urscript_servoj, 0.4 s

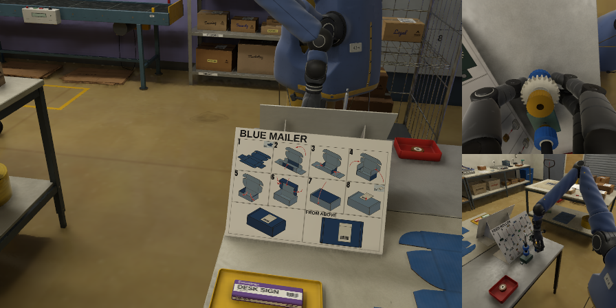R joints 5 124 -23 134 -55 12 15, 418 -581 813, 0 0 -100, -41 91 0, 40, tips 0 -32 176, 15 31 178, -15 31 178. Torso joints 501. Base. Camera 1492 -1712 1529, -72 52 -47, 57 82 2
servoj([0.0834, 2.1558, -0.4078, 2.3416, -0.9576, 0.2165, 0.2682])
rq_move(188)
set_thumb([0.000, -0.032, 0.176])
set_index([0.015, 0.031, 0.178])
set_middle([-0.015, 0.031, 0.178])
set_torso([0.501])
set_base([0.000, 0.000, 0.0000])

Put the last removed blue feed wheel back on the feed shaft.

servoj([0.1391, 2.2738, -0.2944, 2.3167, -0.9990, 0.4225, 0.2905])
rq_move(212)
set_thumb([0.000, -0.021, 0.173])
set_index([0.015, 0.022, 0.176])
set_middle([-0.015, 0.023, 0.176])
set_torso([0.499])
